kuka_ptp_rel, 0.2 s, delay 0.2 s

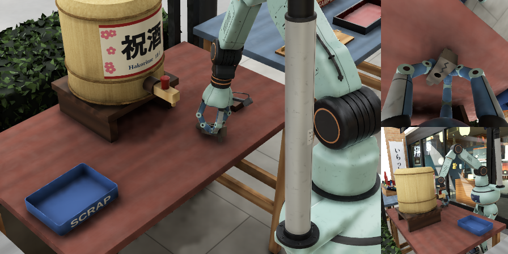R joints 8 37 110 23 30 -124, 437 -20 36, -2 18 -98, -9 98 18, 21, tips 0 -28 147, 6 12 141, -7 12 140. Torso joints 278. Base. Camera -586 887 1048, 63 -50 -59, -63 -78 0

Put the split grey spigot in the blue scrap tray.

PTP_REL {A1 -0.22, A2 -2.57, A3 0.62, A4 -1.26, A5 1.75, A6 1.68}
GRIP(5.4)
SET_thumb({thumb_x 0.0, thumb_y -0.2, thumb_z 1.3})
